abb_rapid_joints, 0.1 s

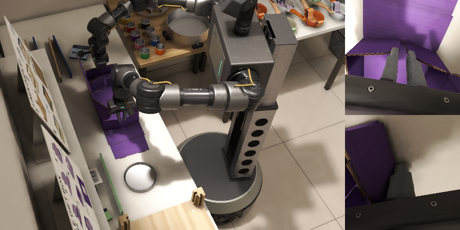R joints 86 24 -106 66 -70 3 -60, 630 -259 17, 5 2 -100, 23 -97 -1, 0. L joints 99 7 -116 87 -66 11 93, 540 79 76, 0 1 -100, 98 22 0, 15. Torso joints 712. Base. Camera 580 1294 1675, -13 -60 -79, -99 14 6
T_ROB_R: MoveAbsJ [86.5,24.0,-106.1,65.6,-69.6,3.1,-60.4], vmax, fine, tool0;
T_ROB_R: g_MoveTo 0.0;
T_ROB_L: MoveAbsJ [99.4,6.6,-115.5,87.0,-66.5,10.6,93.2], vmax, fine, tool0;
T_ROB_L: g_MoveTo 14.8;
Set_torso [712.3];
Set_base [0.0,0.0,0.0];

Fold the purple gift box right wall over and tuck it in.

T_ROB_R: MoveAbsJ [86.8,27.6,-103.1,68.5,-67.9,5.8,-61.0], vmax, fine, tool0;
T_ROB_R: g_MoveTo 0.4;
T_ROB_L: MoveAbsJ [98.2,6.3,-116.2,85.7,-65.5,10.2,92.3], vmax, fine, tool0;
T_ROB_L: g_MoveTo 18.1;
Set_torso [711.3];
Set_base [-0.1,0.0,0.0];
